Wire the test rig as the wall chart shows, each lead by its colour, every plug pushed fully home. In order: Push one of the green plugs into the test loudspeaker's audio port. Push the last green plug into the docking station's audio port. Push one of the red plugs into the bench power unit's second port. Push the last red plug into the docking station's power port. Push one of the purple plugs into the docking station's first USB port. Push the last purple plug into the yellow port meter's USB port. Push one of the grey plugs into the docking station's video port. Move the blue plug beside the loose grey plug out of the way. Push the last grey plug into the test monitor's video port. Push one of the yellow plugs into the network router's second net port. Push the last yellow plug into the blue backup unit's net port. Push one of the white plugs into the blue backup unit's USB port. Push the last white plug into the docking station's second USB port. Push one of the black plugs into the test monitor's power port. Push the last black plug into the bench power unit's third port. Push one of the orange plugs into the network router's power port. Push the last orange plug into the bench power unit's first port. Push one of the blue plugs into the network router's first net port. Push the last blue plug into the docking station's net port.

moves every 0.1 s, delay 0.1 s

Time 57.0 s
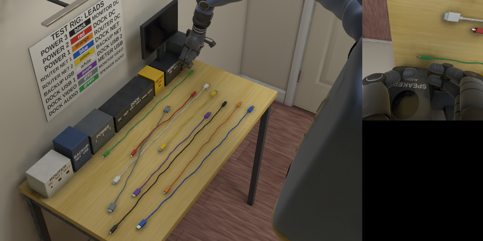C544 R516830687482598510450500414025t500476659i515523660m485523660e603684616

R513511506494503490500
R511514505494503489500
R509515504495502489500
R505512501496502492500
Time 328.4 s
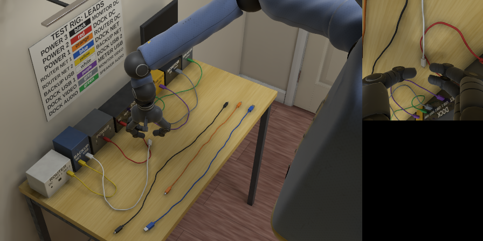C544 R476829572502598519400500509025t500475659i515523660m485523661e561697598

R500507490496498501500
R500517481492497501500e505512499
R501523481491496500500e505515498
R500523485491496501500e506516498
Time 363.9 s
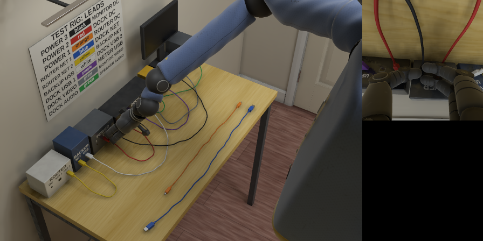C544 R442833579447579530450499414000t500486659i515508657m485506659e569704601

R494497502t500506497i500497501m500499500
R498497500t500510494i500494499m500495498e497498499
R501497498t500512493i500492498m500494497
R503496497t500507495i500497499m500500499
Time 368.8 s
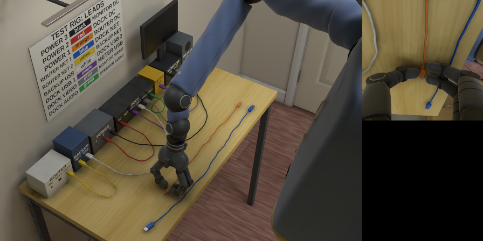C544 R494843519488597481585500447014t500481659i515518660m485518660e560690599

Rt500503500i500495500m500495500
Rt500504500i500495500m500495500
Rt500504500i500495500m500495500
Rt500501500i500495500m500499500
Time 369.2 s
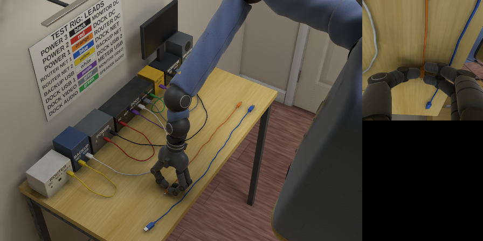C544 R494843519488597481585500447005t500485659i515512660m485512660e560690600

Rt500502498i500498498m500497498
Rt500505497i500496497m500494497
Rt500504498i500498498m500496498
R501496499i500497499m500495498
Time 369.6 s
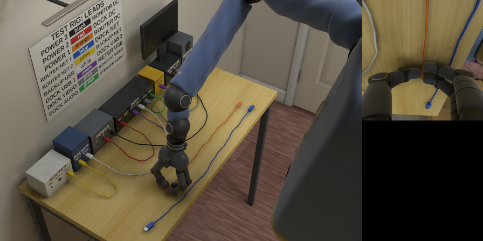C544 R494843519488597481585500447002t500485659i515509660m485511661e560690600

R501493499t500505498
R500489499t500505497i500497498m500494497
R500486499t500506497i500496498
R500485499
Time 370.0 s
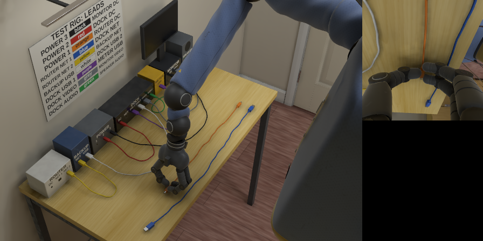C544 R495840519488597481585500447002t500486659i515509660m485512661e561689600

R500487498m500493496
R500492498t500507496i500495497m500492496
hold
R500498499
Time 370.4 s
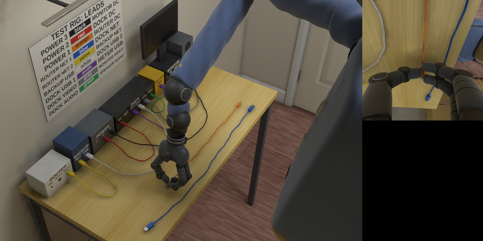C544 R495836519488597481585500447001t500486659i515508660m485512661e562686601

hold
R499497497
R493491487
R485484475e480492490
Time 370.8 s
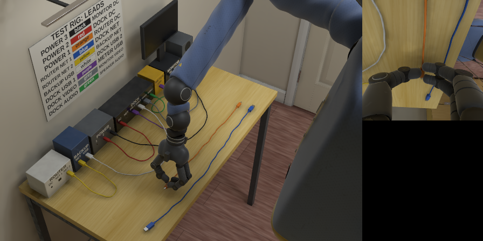C544 R494835519488597481585500447001t500486659i515508660m485512661e562686601

R479482465
R476485459
R475489457e466503475
R475492459e467503474
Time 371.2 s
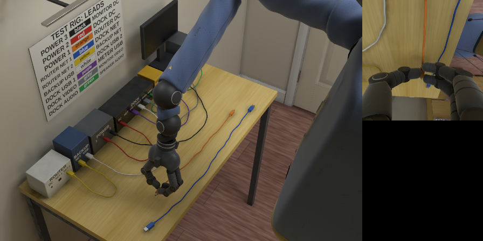C544 R485829505488597481585500447001t500486659i515508660m485512661e550684594

R479496465e473505477
R483497472500501500500e479505481
R482495486500508500500e489503490
R479493498500515500500e496503496
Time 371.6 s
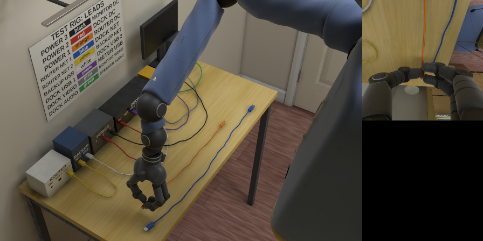C544 R475827490488597481584500446001t500486659i515508660m485512661e537685584

R475493502499518501500e497504496
R471494503500519501500e495505494
R469494503500519500500
R469496503500518500500
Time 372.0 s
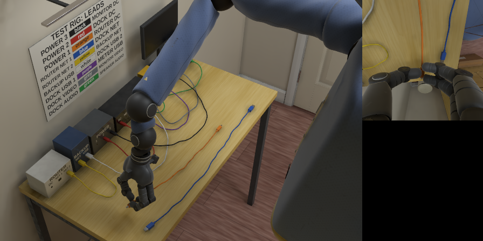C544 R464824491483597484568500427001t500486659i515508660m485512662e534686581

R469497503500518501500
R470497503500518501500
R470498504501518501500e489506487
R469498504501519501500e487504485
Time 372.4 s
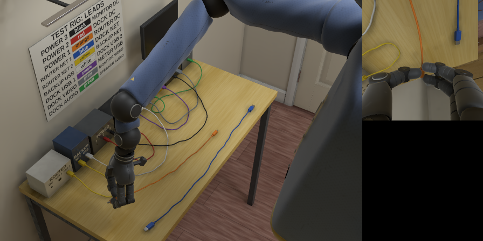C544 R450823493480597488545499411001t500486659i515508660m485512662e531690577

R469499503500519501500
R469499504500518501500
R469500504501518500500
R470502505501519500500
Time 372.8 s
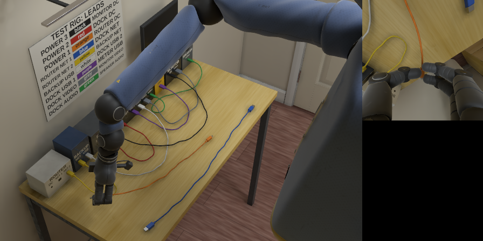C544 R436823496477597495518499402001t500486659i515508660m485512662e525692570

R470503505501519501500
R470504507501518501500
R470506507501518501500e486510476
R471508508501518501500
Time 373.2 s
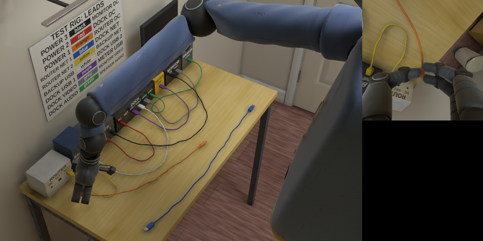C544 R423825500476597502489499401001t500486659i515508660m485512662e520697562

R472508508501518501500
R474510509501519501500
R478510508501519501500
R483508507501517501500
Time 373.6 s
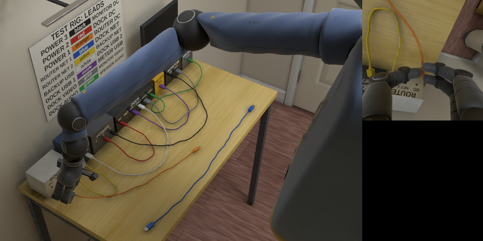C544 R411830504478597509461499408001t500486659i515508660m485512662e514703551

R489506505501510501500
R494504503
R497500501
R499499500500500501500
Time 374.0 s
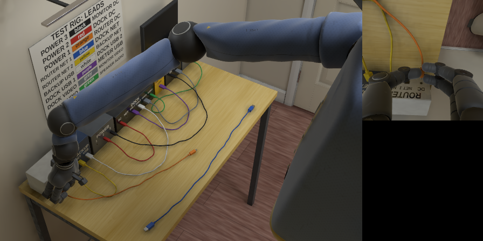C544 R405833507479597513447500415001t500486659i515508660m485512662e511706544

R500499499
hold
hold
hold
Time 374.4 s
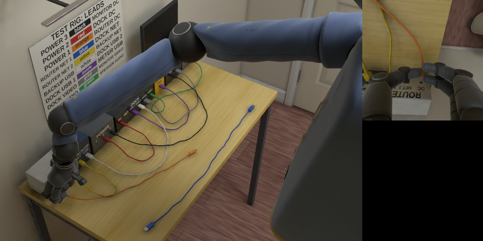C544 R405833507479597513447499415001t500486659i515508660m485512662e511707544

R494500503501500500500
R489501506501500501500
R490501505
R494500503
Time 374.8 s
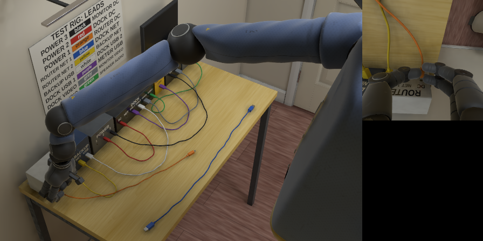C544 R402834509478597513447499415001t500486659i515508660m485512662e510707542

R496499501
R497499501
R496499502
R495499502
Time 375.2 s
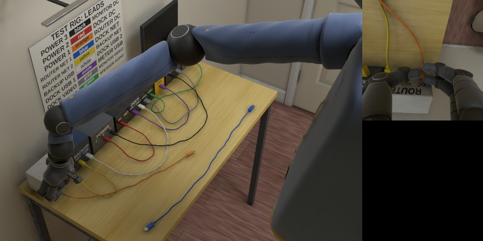C544 R400834510478597513447499415001t500486659i515508660m485512662e510707541

hold
hold
hold
hold
R498498500503500505500t500506497i500499500e500498502
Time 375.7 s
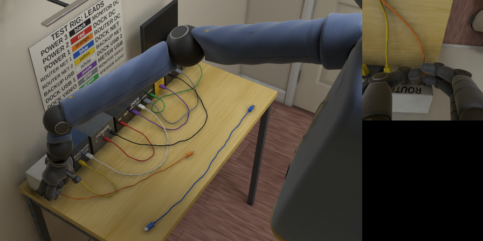C544 R399834511478597513447499415000t500486658i515505658m485512662e510707540

R497498501506500509500m500493496
R497497501507500511500t500505497
R496497502507500512500t500505497i500501501
R495497502507500512500
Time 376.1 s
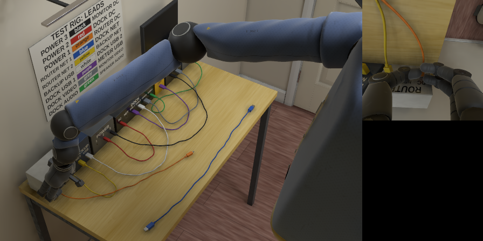C544 R399834511468593520447500415000t500486659i515504657m485512662e512707544

R496497502507500512500
R496497502507501512500t500504498m500499500
R496498502507501511500
R495498502505500507500i500501503
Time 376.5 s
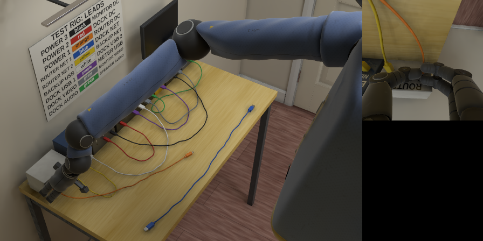C544 R398833512453583530447500415000t500487658i515504656m485506658e514708548

Re498498498
hold
hold
R499498499
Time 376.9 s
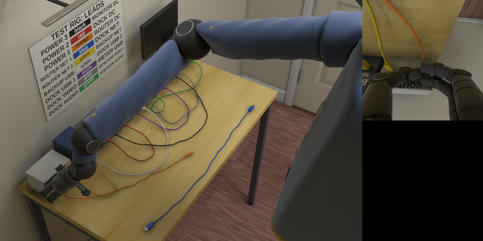C544 R398833512448579533447501415000t500487658i515503655m485505658e514707548

R502498498
R504497497t500499499i500506503m500504501
R504496496t500492500i500513503m500512501
R504493495t500487502i500518503m500516502
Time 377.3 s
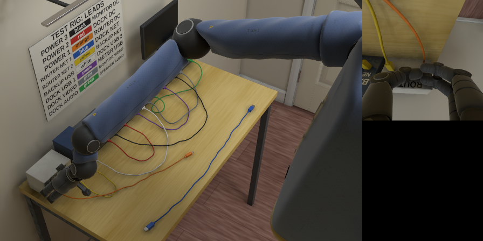C544 R398832512448579533447501415000t500489657i515505658m485506659e515707549

R506489494m500513501
R511481490500501501500t500494501
R514478487501501503500t500509500i500495500m500495500e500493504
R510492491502501503500t500509500i500494500m500495500
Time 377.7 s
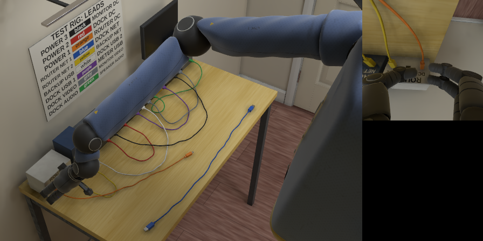C544 R401828509448578533447500415023t500476659i515522661m485522660e515706551

R504508495502501502500m500495500
R500509498t500504500i500494500m500495500
Ri500494500m500495500
Rt500503500i500494500m500495500
